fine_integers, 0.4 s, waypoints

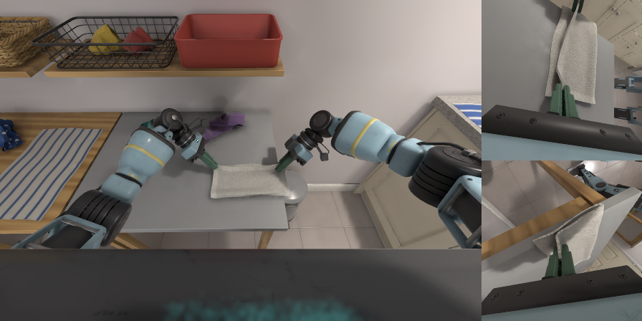R 527 -138 32, -26 60 -76, -95 -2 31, 3. L 530 96 42, -24 -62 -75, -95 -1 31, 3. Base. Head 0 52. Camera 131 0 580, 62 0 -79, 0 -100 0
52660,-13792,3161,-18540,20225,9628,310,52986,9590,4210,18250,-16230,3294,271,0,0,0,-4,9080

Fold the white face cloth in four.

53231,-13799,2265,-18481,20208,9794,156,53870,9603,3228,18253,-16221,3277,317,-3,16,0,-4,9057
